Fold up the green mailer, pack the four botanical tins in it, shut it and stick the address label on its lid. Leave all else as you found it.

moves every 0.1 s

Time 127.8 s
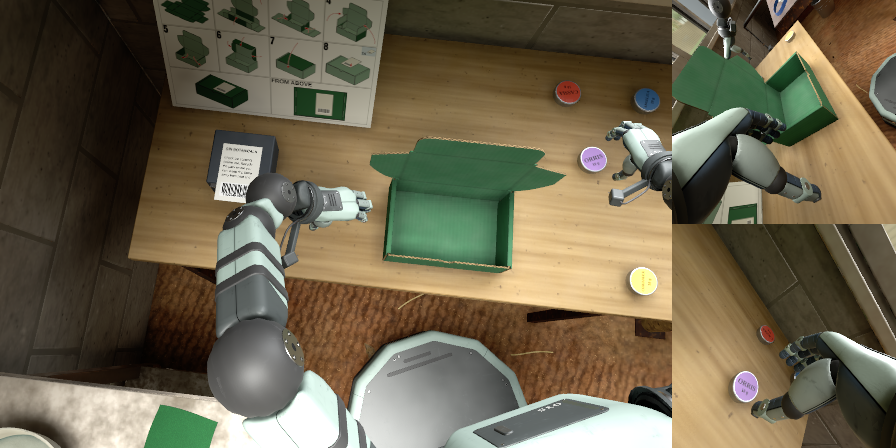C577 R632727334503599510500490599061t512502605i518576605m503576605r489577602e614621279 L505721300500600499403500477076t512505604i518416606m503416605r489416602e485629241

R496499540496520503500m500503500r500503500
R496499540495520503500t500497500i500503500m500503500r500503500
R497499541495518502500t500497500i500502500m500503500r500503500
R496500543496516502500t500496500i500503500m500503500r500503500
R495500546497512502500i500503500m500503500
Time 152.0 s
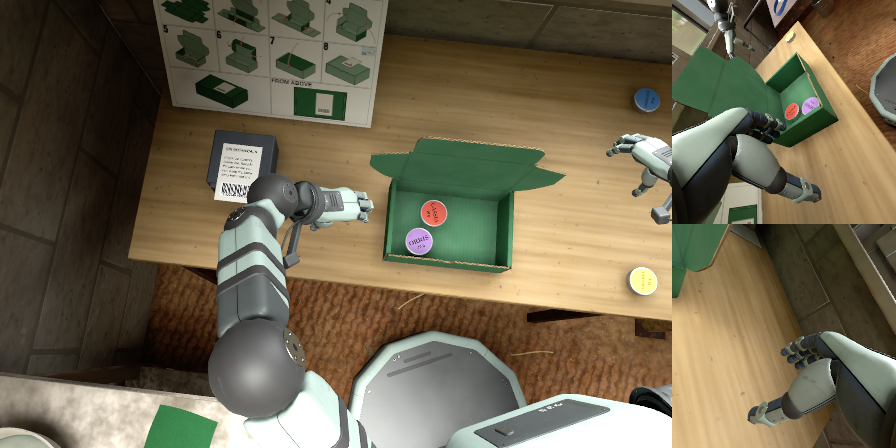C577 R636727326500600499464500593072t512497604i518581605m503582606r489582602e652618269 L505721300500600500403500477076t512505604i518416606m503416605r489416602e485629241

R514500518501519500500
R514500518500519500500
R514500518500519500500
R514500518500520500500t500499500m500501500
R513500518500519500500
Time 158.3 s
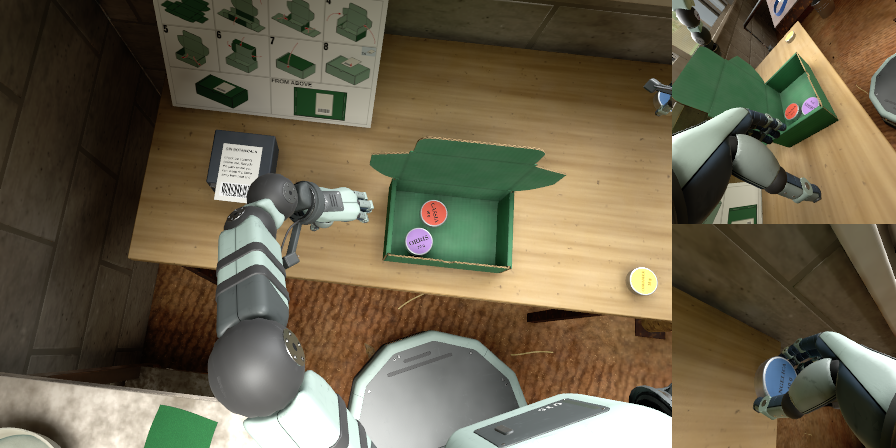C577 R660727359500600501555499583047t513507605i518567605m503568605r489563602e638630286 L505721300501600499403500477076t512505604i518416606m503416605r489416602e485629241

R482501463499483500500
R483501464499481500500
R483501465500481500500
R483500464500481500500
R483500464499481500500
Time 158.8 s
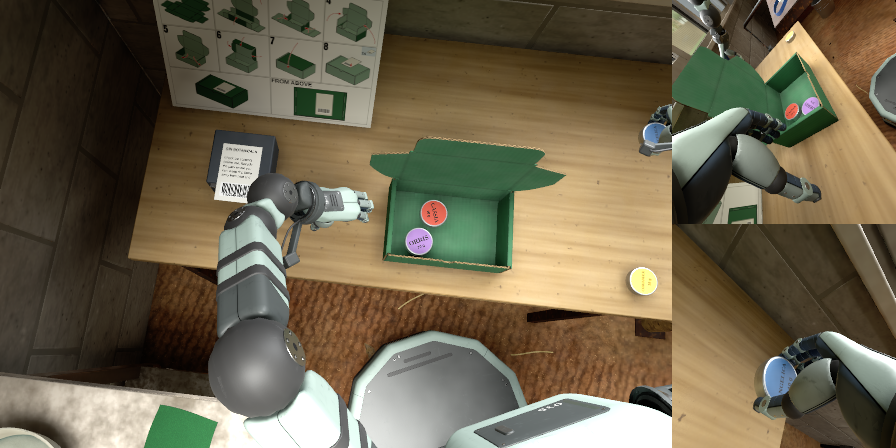C577 R650727340500600501525499597047t513507605i518567605m503568605r489563602e642620276 L505721300500600499403500477076t512505604i518416606m503416605r489416602e485629241

R484501465499480500500
R484501465500480501500
R484501465500481501500
R483500464500481500500
R483500464499481500500
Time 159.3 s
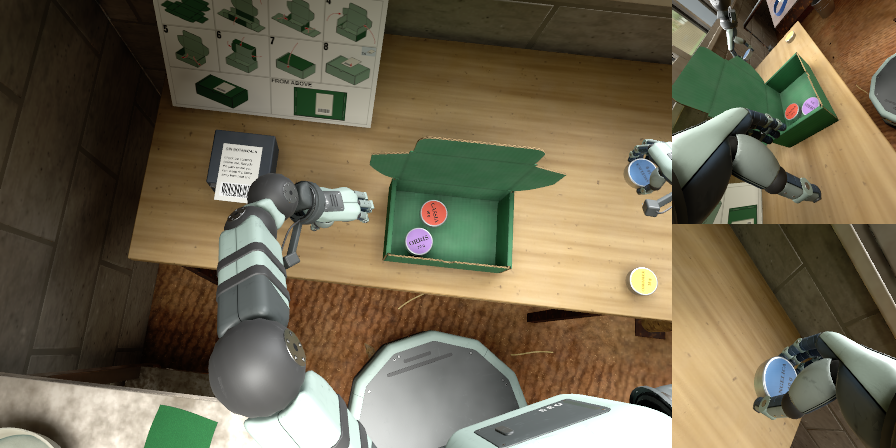C577 R642727324500600500494500600047t513507605i518566605m503568605r489563602e649615268 L505721300500600499403500477076t512505604i518416606m503416605r489416602e485629241

R483500465499480500500
R484501466500480500500e501497495
R486501469500481501500e491498502
R489501477500481500500e489499506
R491500484500481500500e495501505
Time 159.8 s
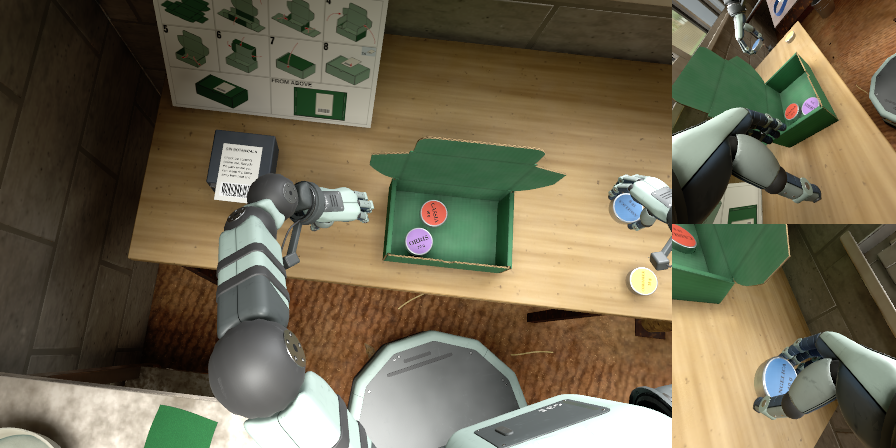C577 R632727307500600500457500590047t513507605i518566605m503568605r489563602e650614265 L505721300501600499403500477076t512505604i518416606m503416605r489416602e485629241

R492501487499480500500e495502506
R491501488499480501500e490502509
R482500491500481500500
R471500493500481500500
R461500494500481500500
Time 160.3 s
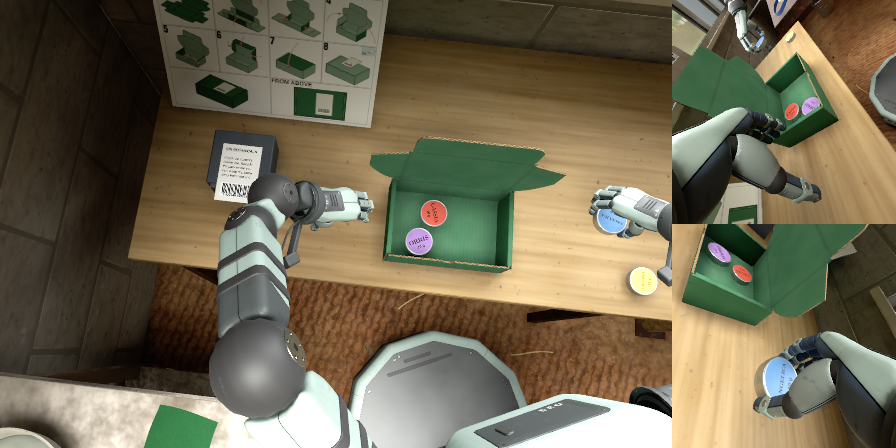C577 R623727302500600500428500570047t513507605i518566605m503568605r489563602e646614268 L505721300500600499403500477076t512505604i518416606m503416605r489416602e485629241

R456500494500481500500
R454500492500481500500
R455500489500481501500
R457500486500481501500
R458500486500483501500
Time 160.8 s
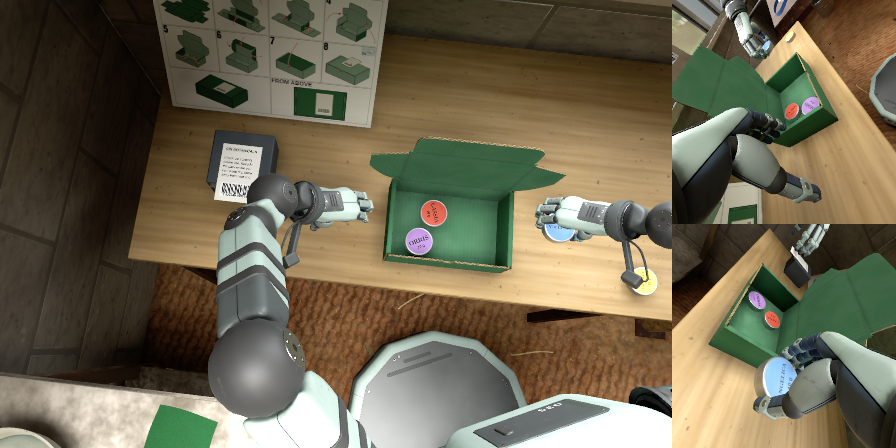C577 R600727297500600500409500541047t513507605i518566605m503568605r489563602e633614272 L505721300500600499403500477076t512505604i518416606m503416605r489416602e485629241

R455500496500489500500
R452501507
R452506515
R457515519e467519516
R473529521e478531527
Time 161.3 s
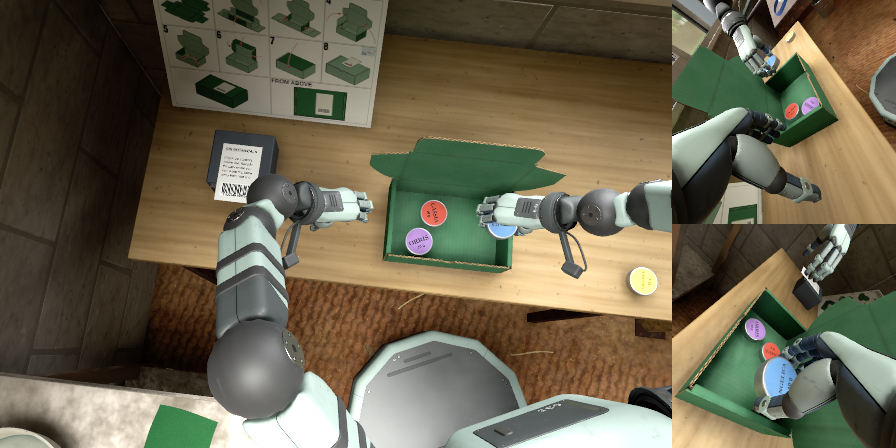C577 R575730301501600499405501532047t513507605i518566605m503568605r489563602e615618276 L505721300501600500403500477076t512505604i518416606m503416605r489416602e485629241

R490542520e487541533
R500548515e491545532
R503547509t499523497i499487498m501492499e494547528
R502536504e495536519
R502524500e496526512
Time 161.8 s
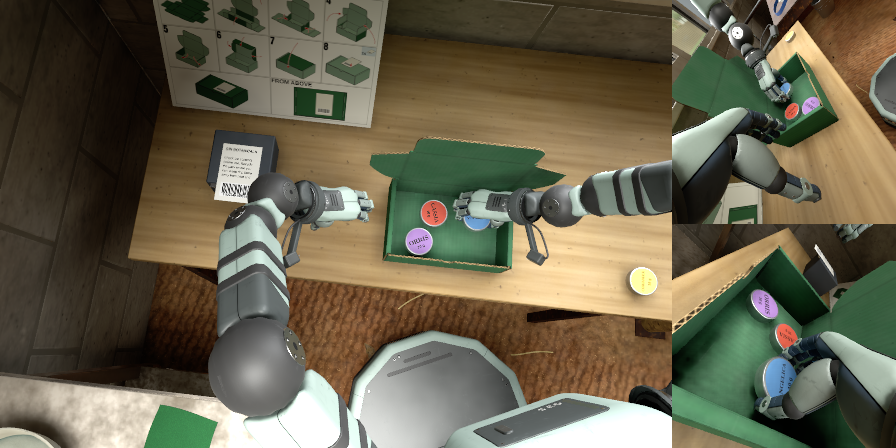C577 R572752308500600499405500533048t512507605i518567605m504568606r489564602e611638290 L505721300500600499403500477076t512505604i518416606m503416605r489416602e485629241

R502511499e496513505
hold
hold
hold
R501500500t502523497
R500500500 B499501498
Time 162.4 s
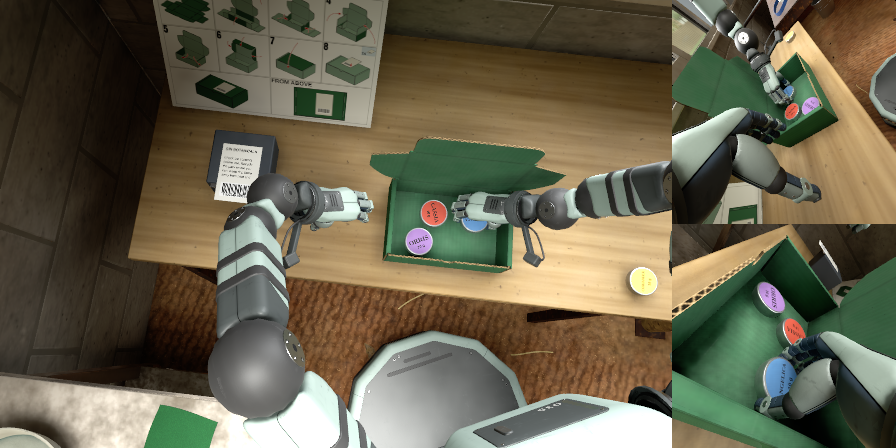C577 R572755308500600500405500533048t512507605i518567605m504568606r489564602e611641291 L505721300500600499403500477076t512505604i518416606m503416605r489416602e485629241

R499500501500499500500 B499503495
R498500502500498500500 B498504492
R497500503500498500500 B497506490
R496500504500498500500 B496507487
R495500505500497500500 B496509485
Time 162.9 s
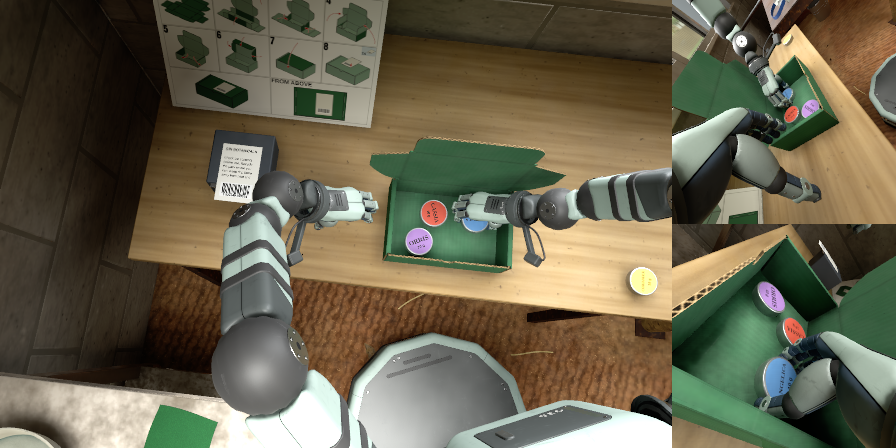C577 R573755308500600500406500533048t512507605i518567605m504568606r489564602e610641289 L507721300500600499402500481076t512505604i518416606m503416605r489416602e484630242

R494500506500496500500 B496510483
R493500507500496500500 B495511481
R493500507500496500500 B494512479
R493500507500496500500 B494513478
R493500507500496500500 B494513478
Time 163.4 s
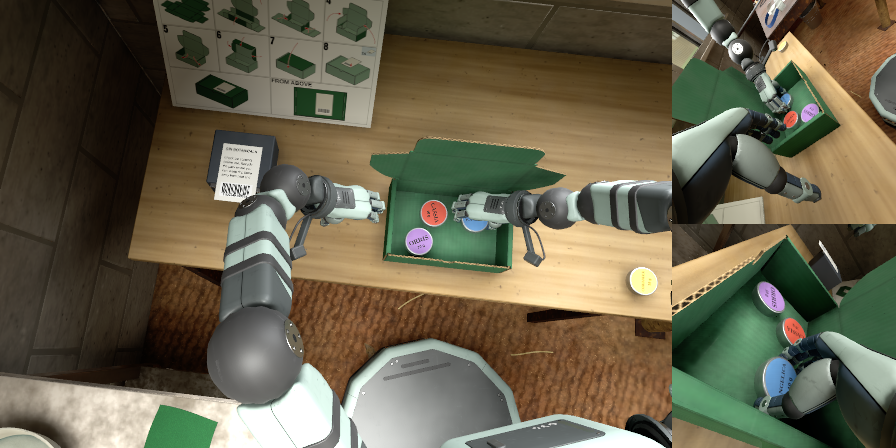C577 R572755308500600500405500533048t512507605i518566605m504568606r489563602e611643283 L510721301500600499401500488076t512505604i518416606m503416605r489416602e483630245

R492500508500495500500 B494513477
R492500508500495500500 B494514476
R492500508500495500500 B494514475
R492500508500495500500 B494514475
R492500508500495500500 B494514476
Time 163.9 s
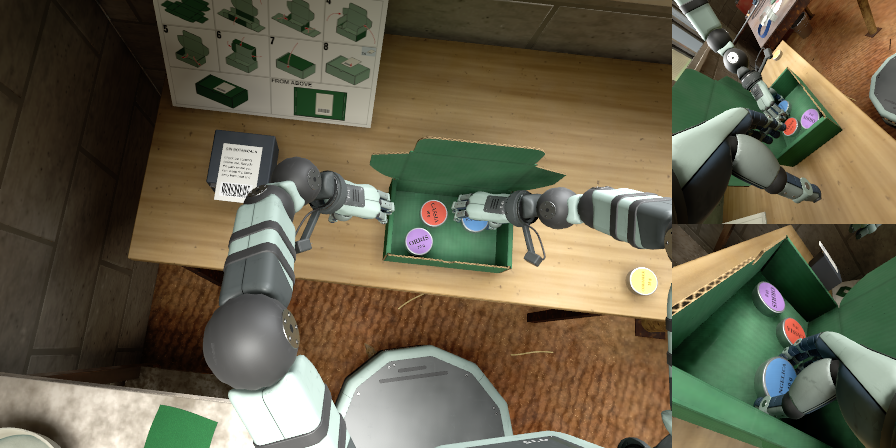C577 R572755308500600499405500532048t512507605i518566605m504568606r489564602e611646276 L514721301500600499400500497076t512505604i518416606m503416605r489416602e482630248

R492500508500495500500 B494514476
R492500507500496500500 B494513477
R493500507500496500500 B494512478
R493500507500496500500 B495512479
R494500506500496500500 B495511481
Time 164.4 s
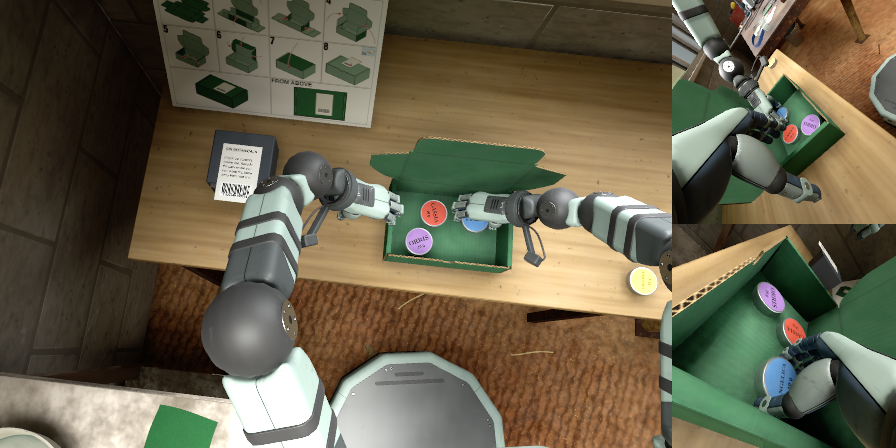C577 R572755308500600499405500532048t512507605i518566605m504568606r489564602e610649269 L517721302500600499400500504076t512505604i518416606m503416605r489416602e482630251

R495500506500497500500 B496510482
R495500505500497500500 B496509484
R496500504500497500500 B497508486
R497500503 B497506489
R498500502500498500500 B498505492
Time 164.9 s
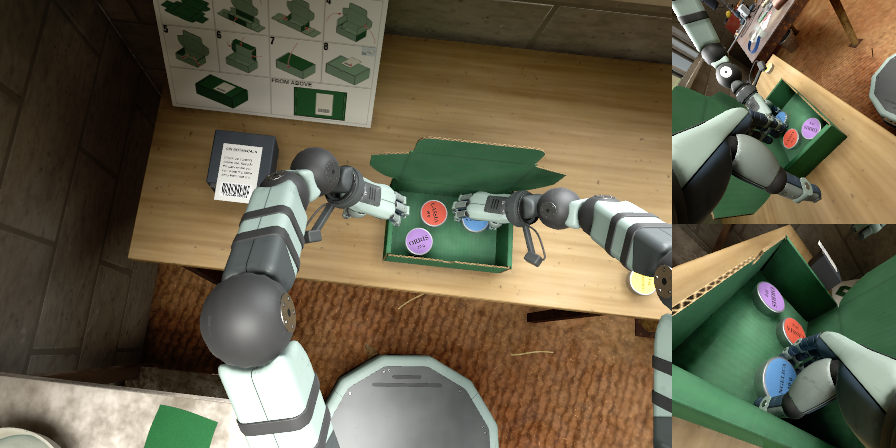C577 R572755308499600499406500533048t512507605i518566605m504568606r489564602e609651265 L520721302500600499400500510076t512505604i518416606m503416605r489416602e481630253

R499500501 B498504494
R499500500 B499502496
hold
hold
Rt502523497r500498500
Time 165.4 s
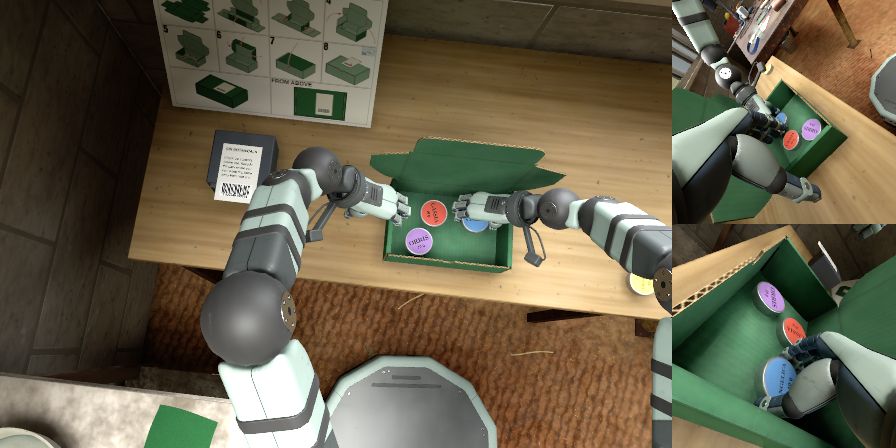C577 R572755308499600499406500533048t512507605i518566605m504568606r489564602e609652264 L520721302500600499401500511076t512505604i518416606m503416605r489416602e481630253

hold
hold
R500499499t501515499i499491499m500495499
Rt500504500i500498500m500499500r500499500
Rt499500500i500501500m500501500r500501500
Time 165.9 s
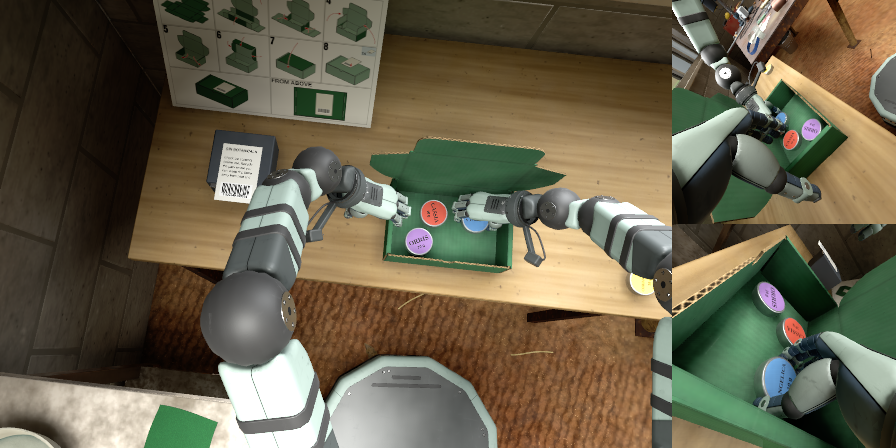C577 R572755308499600499406500533049t513505605i518567605m504568606r489563602e609652264 L520721302500600499401500511076t512505604i518416606m503416605r489416602e481630253

Rt499500500
Rt499500500i500501500m500501500r500502500
Rt500499500i500501500m500501500r500502500
Rt500497500i500504500m500504500r500504500
Rt500493500i500509500m500510500r500510500
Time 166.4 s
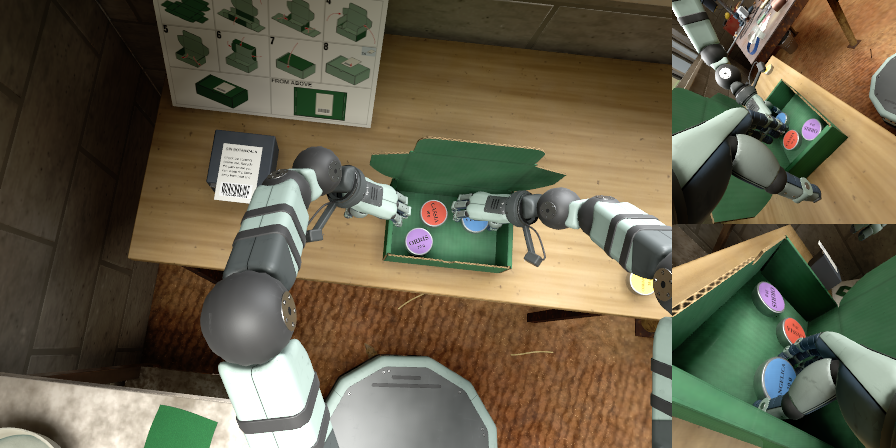C577 R572755308500600499406500533056t513503605i518571605m503572606r489567602e609652264 L520721302500600499401500511076t512505604i518416606m503416605r489416602e481630253

Rt500495500r500512500
Rt500499500m500505500
R501493499t500502500 L498500503500499500500i500501500
R500474498m500499500 L492501517499497499500
R500455495 L488503526497493497500t500498500i500501500m500502500r500502500
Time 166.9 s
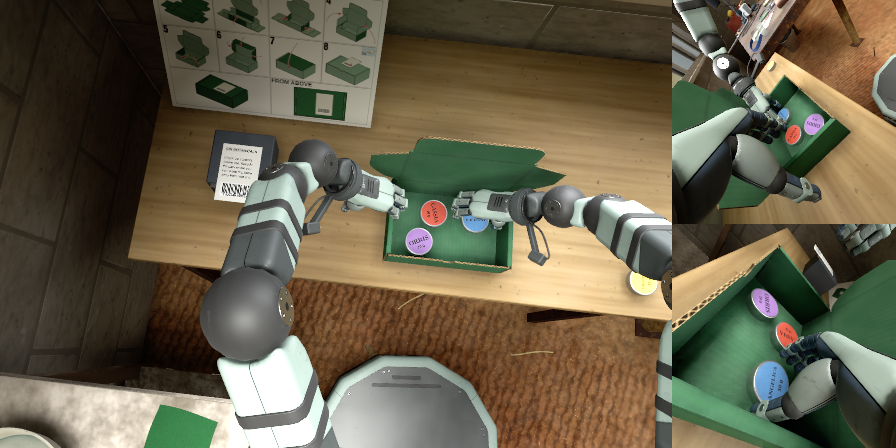C577 R573748308499600499406500533065t513500605i518577605m503578606r489578602e609648263 L518721306501600498400501508075t512505604i518417606m503416605r489416602e480632254

R499447489t500501500 L488503521495488495500t500496501i500501500
R504450484 L492502512494484494500t500499500i500499499r500501500
R517459480 L495500507494483493500i500501500r500502500
R531470479t500499500i500501500m500501500r500501500 L497500507494483493500t500490501i500505501m500504500r500503500
R543484481500501501500 L497500507493483493500t500499500i500503500m500502500r500502500
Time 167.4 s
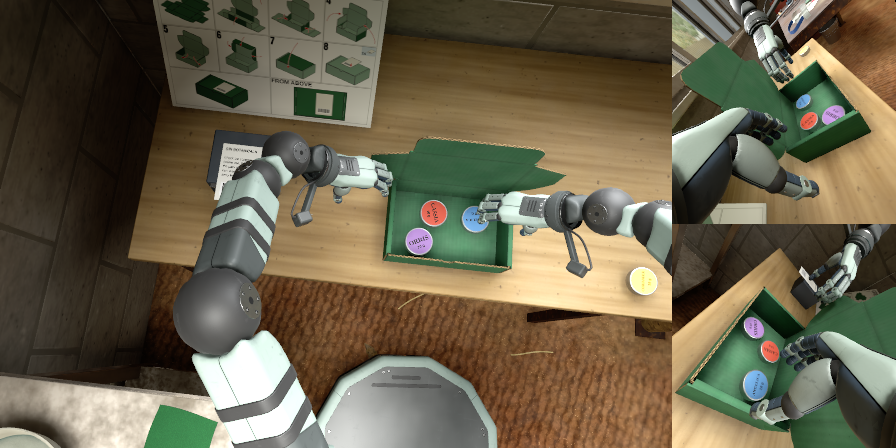C577 R581727299500600500406500533065t513500605i518578605m503578606r489578602e612627252 L515722313515598489403512479065t512498605i518420606m503420605r490420602e472641256

R550495484t500498500i500502500m500502500r500502500 L497501507493483493500t500498500i500501500r500502500
R552499484 L496501508493483493500t501489500i500506500m500504500
R553500484t500498500i500502500m500502500r500502500 L496501507493483493500t500501500i500501500m500503501r500502500
R552500484500501499500t500499500 L495500506494482493500t500501500r500502500
R551500484t500499500i500502500m500502500r500502500 L496501506494482493500t500493499i500504500m500504500r500503500
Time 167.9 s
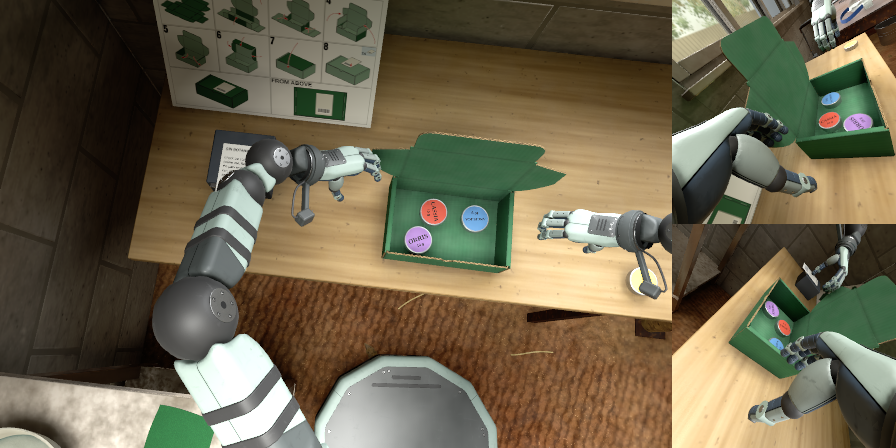C577 R608727291499600500406499534070t513498605i518581605m503581606r489581602e627624247 L513723317531594484417519448061t513497605i518423606m503423606r490422602e464646254

R552499484499501500500t500499500 L496501507493483493500t501478498i500512500m500507499
R552499485t500498500i500501500m500502500r501502500 L496501507493483493500t501475497i500514500m500508499r500502500
R552500485500501500500 L495501507493483493500t500509499i500497499m500499500
R552501484i500501500r500502500 L496501506493483493500t499514500i500496499m500500501r500505500
R552501484t500499500 L495501505493483493500t499516501i500493500m500497501r500502500
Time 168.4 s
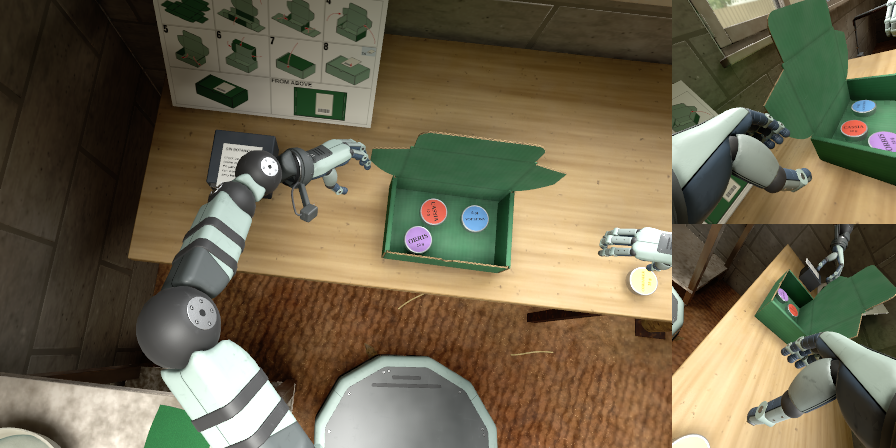C577 R635727284499600500407499536074t513496604i518583605m503583606r490583603e642626240 L511724321548586484439520423048t513490604i518429605m503428605r490427602e459650252

R549506485i500501500m500501500 L495500506494482493500t500504500i500501500m500502500r500504500
R544518487 L495501506494482493500t500502500i500499500m500500499r500501500
R535531489 L496501506493483493500i500501500
R524543492 L496501506493483493500t500499500i500501500m500501500r500501500
R513543495 L496501505494485494500t500499500i500501500m500501500
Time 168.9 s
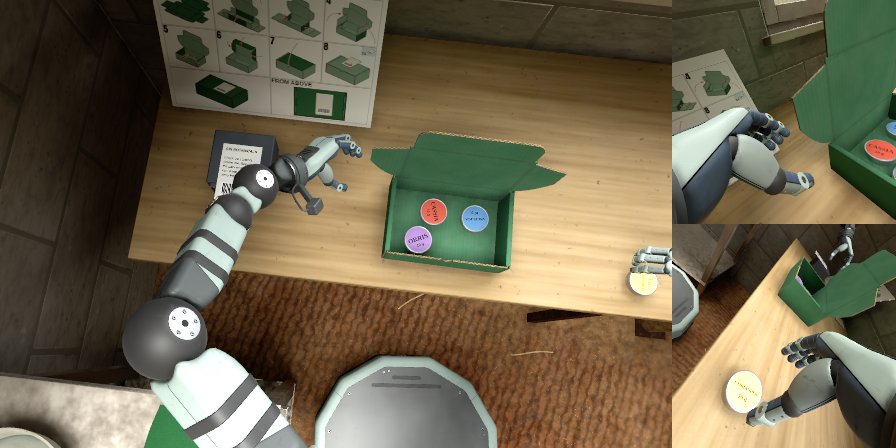C577 R653742278499600499407499535075t512495604i518583605m503583606r489584603e655638239 L509724325562578492469515406051t512493604i518429605m503429605r490429602e454653249

R506526497500501499500 L497501503497491497500
R501508499 L499499500499497499500
hold
hold
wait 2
R499498500 L499499499
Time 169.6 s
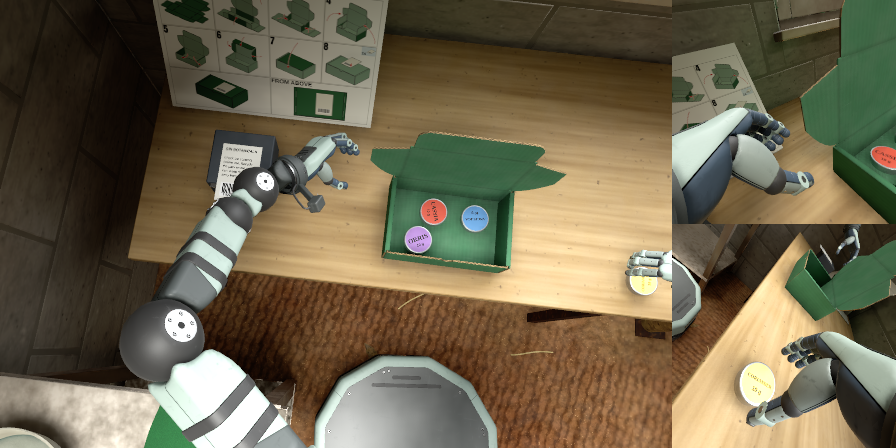C577 R654746278499600499407500536075t512495604i518583605m503583606r489584603e657644241 L509724326564577493474513404050t512492604i518429605m503430605r490429602e453653249

R498498500 L498499499
hold
hold
hold
R500509498m500501500r500499500
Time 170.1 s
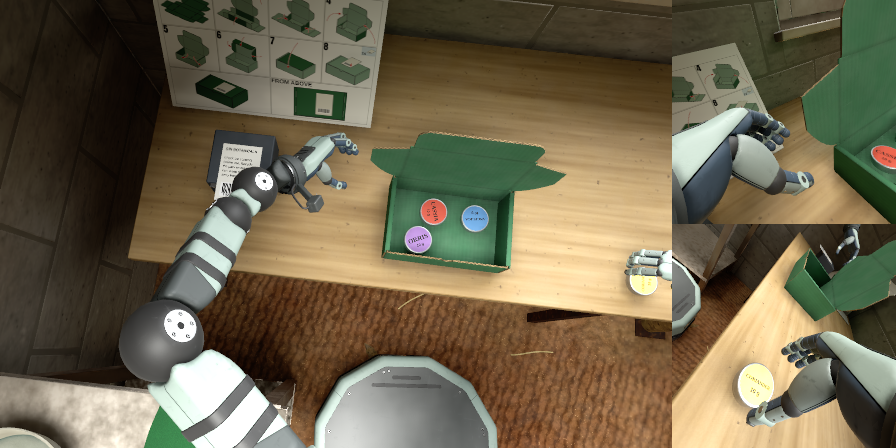C577 R653746279499600499407500536075t512495604i518583605m503583606r489584603e656643241 L508724326564577493474513404050t512492604i518429605m503430605r490429602e453653248

R500519497t500505501i499497501m500499500r500498500
R500524497t500501500i500499500r500500499
R500522498t500503501i500499500m500500499r500499500
R500513498t500511501i500495501m500498500
Rt500500499i500500499m500499500r500499500
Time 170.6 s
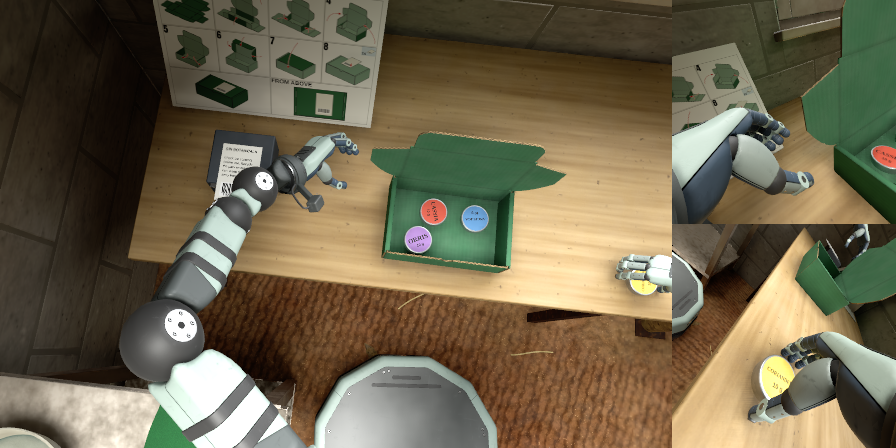C577 R654756278499600499407500536069t513500606i518581606m503583605r489582602e658651243 L508724326564577493474513404050t512492604i518429605m503430605r490429602e453653248

R499500499t500502500i500499500m500498500
Rt500508500i500495500m500496500r500494500
Rt500500499i500499500m500497500r500498500
Rt500500499i500498499m500495500r500495500
Rt500500499i500498499m500495500r500495500
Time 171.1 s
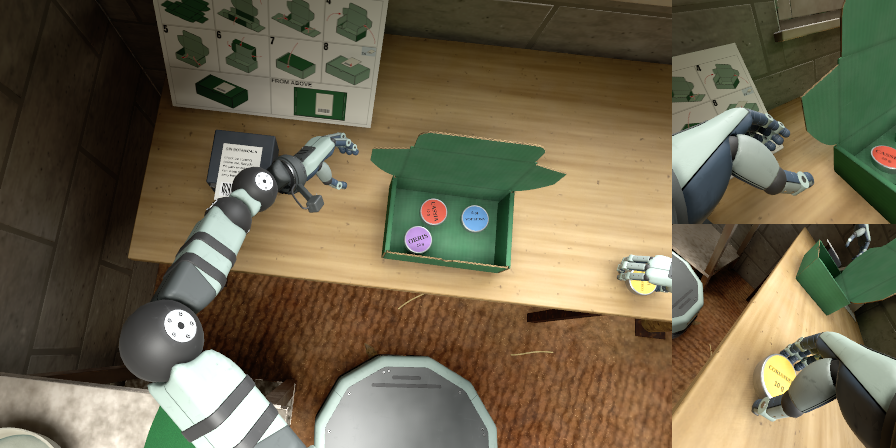C577 R654756278499600499407500536061t512504605i518577606m503578605r489578602e658652243 L508724326564577493474513404050t512492604i518429605m503430605r490429602e453653248

Rt500504500i500496500m500495500
Rt500505500i500494500m500495500r500495500
R500499499t500505500i500494500m500495500r500495500
Rt500504500i500495500m500495500r500495500
Rt500499500i500501500m500495500r500495500
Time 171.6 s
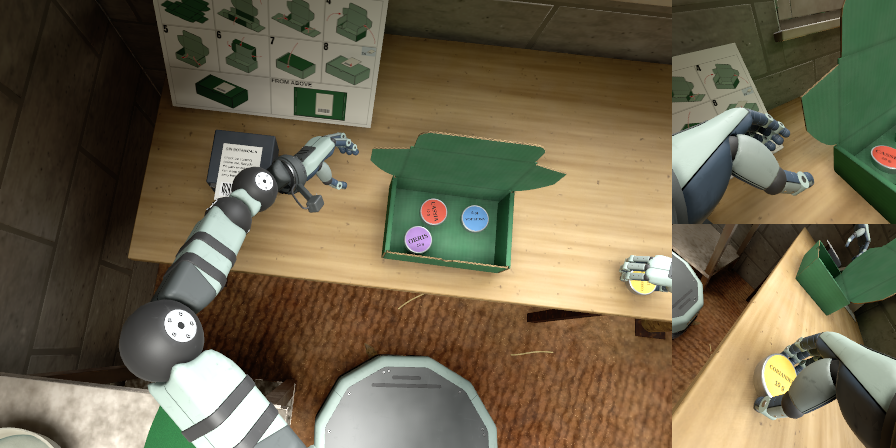C577 R654756278499600499407500536051t513507605i518571605m503571605r489570602e658652243 L508724326564577493474513404050t512492604i518429605m503430605r490429602e453653248

Rt500504500i500497500m500499500r500496500
Rt501514499i500493500m500498500
Rt501523497i500488499m500496499
Rt501523497i499488499m500494499
Rt501522496i499485498m500492498r500499500
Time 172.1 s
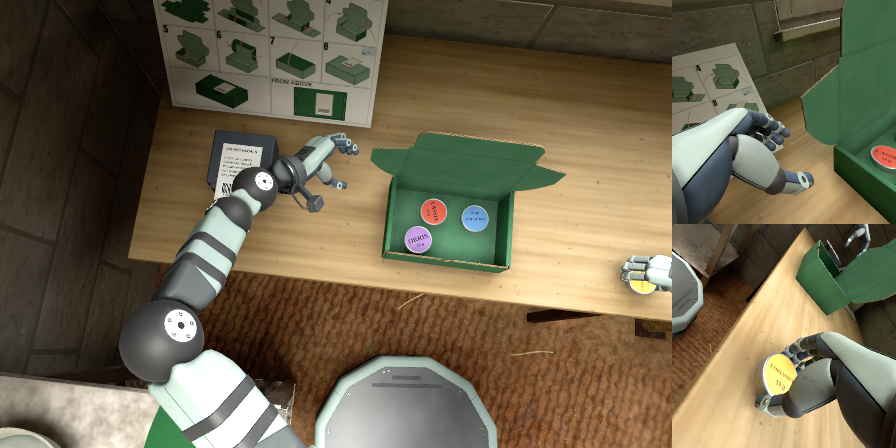C577 R654756278499600499407500536048t513510604i518571605m503571605r489566602e658652243 L508724326564577493474513404050t512492604i518429605m503430605r490429602e453653248

Rr500498500
hold
hold
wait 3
R499477499
R499455499
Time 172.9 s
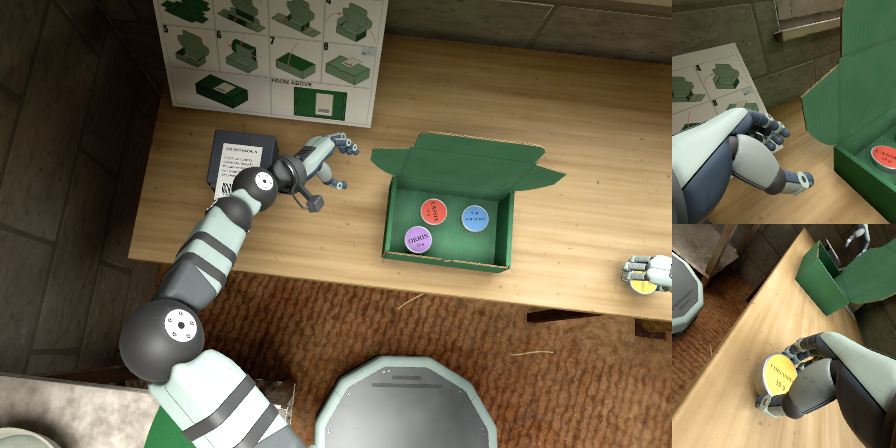C577 R654753278499600499407500536048t512510604i517570605m503570605r489565602e657649243 L508724326564577493474513404050t512492604i518429605m503430605r490429602e453653248

R498443499
R494445499
R481455503
R467467507
R455482509500501500500
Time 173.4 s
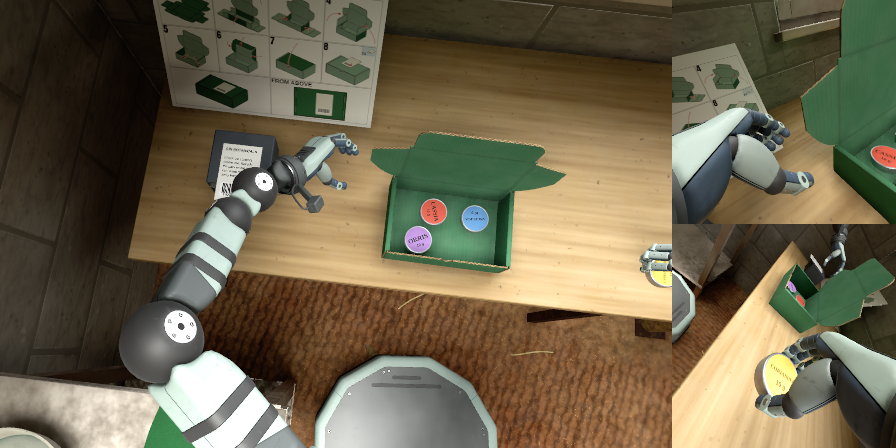C577 R646728279500600500407500536048t512510604i517570605m503570605r489565602e649629238 L508724325564577493474513404050t512492604i518429605m503430605r490429602e453653248

R448493510500502501500
R446498510
R446499510500502500500
R447499510500502500500
R446499510500502500500
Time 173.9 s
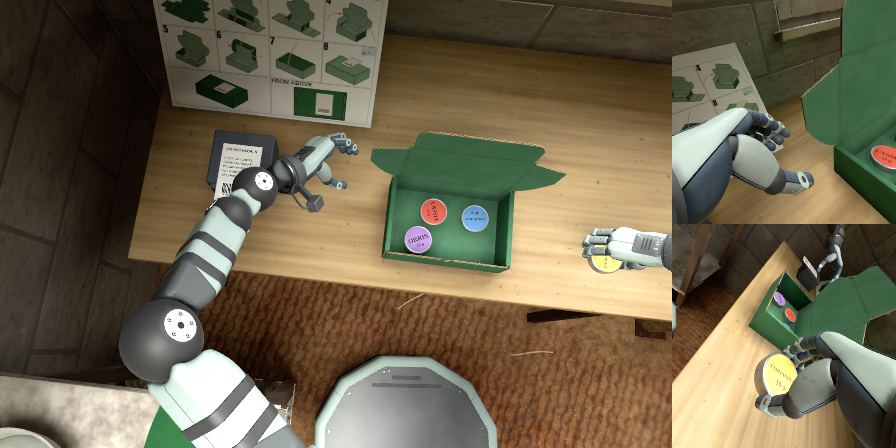C577 R622727285500600499408500539048t512510604i517570605m503570605r489565602e634623242 L508724326564577493474513404050t512492604i518429605m503430605r490429602e453653248

R446499510
R446500510500502500500
R447499510
R447499510501502501500
R447499510501502501500
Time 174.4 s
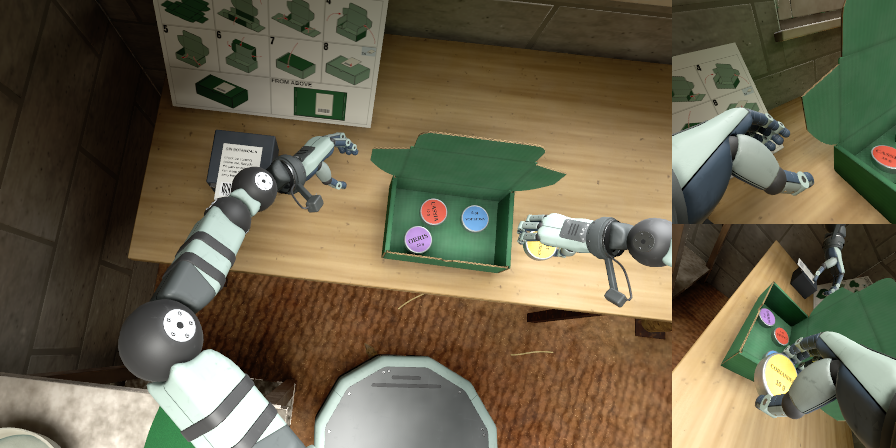C577 R594727290500600499409500542048t512510604i517570605m503570605r489565602e617622247 L508724326564577493474513404050t512492604i518429605m503430605r490429602e453653248

R447500510
R448504510500501500500
R453512509
R468528506
R484543503
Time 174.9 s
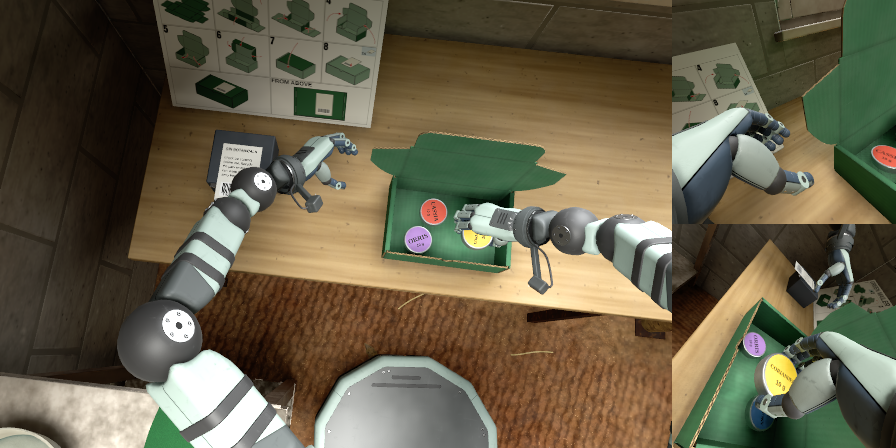C577 R566733296500600499410500544048t512510604i517570605m503570605r489565602e602627252 L508724325564577493474513404050t512492604i518429605m503430605r490429602e453653248

R496550500
R501548499
R502536499
R501523499
R501511499
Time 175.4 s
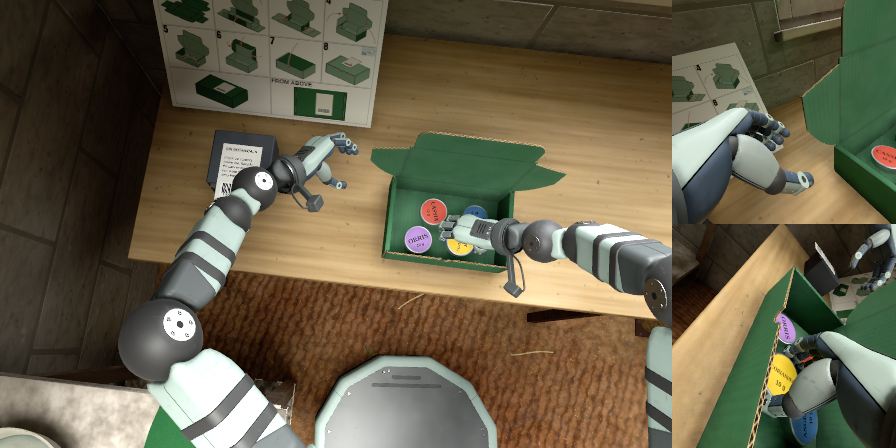C577 R565754296499600499410500544048t512510604i517570605m503570605r489565602e601644261 L508724326564577493474513404050t512492604i518429605m503430605r490429602e453653248

hold
hold
R501499499
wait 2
R501499498
R502499498
hold
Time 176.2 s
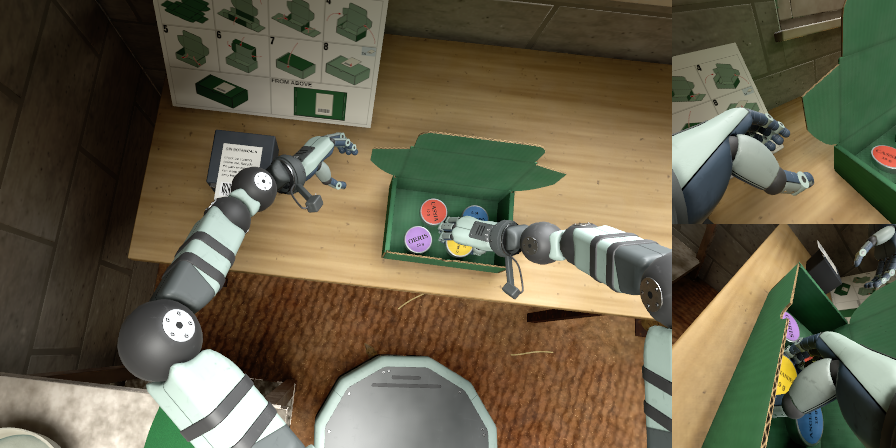C577 R565755296499600499410500544048t512510604i517570605m503570605r489565602e601645261 L508724326564577493474513404050t512492604i518429605m503430605r490429602e453653248

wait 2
Rt500511499i500493500m500496500
Rt500499500i500499500m500499500r500499500
Ri500501500m500501500r500501500
hold
Rt500501500i500501500m500501500r500502500
Rt500499500i500501500m500501500r500502500
Rt500496500i500505500m500505500r500506500
